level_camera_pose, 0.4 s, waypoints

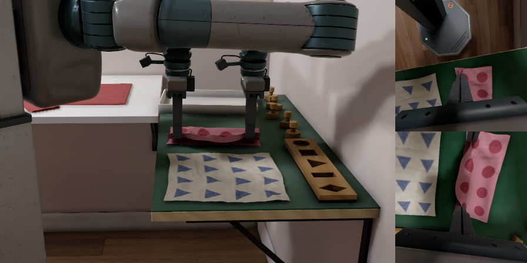R 146 434 1220, 1 100 4, -1 -4 100, 2. L -51 435 1216, -1 100 3, -2 -3 100, 2. Base. Camera 466, 0 33 94, 100 -1 0
R537608555501600504499496600002 L487609554499600503498497600002 B500500500

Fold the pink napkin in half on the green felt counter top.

R536609554501600504499496600003 L487609554499600503498497600003
